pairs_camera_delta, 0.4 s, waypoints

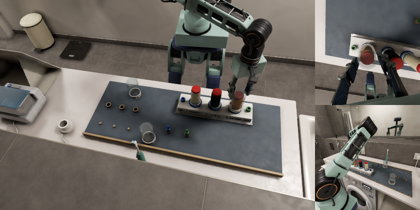R 326 -51 921, 10 58 81, -97 22 -4, 55. Base. Camera 914, -9 -58 -81

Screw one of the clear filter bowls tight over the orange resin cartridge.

position x=+0 y=+1 z=+0 rotation rx=+4.6 ry=+28.1 rz=+39.4 grip=-9 | base forward=+0 left=+0 turn_left=+0.0
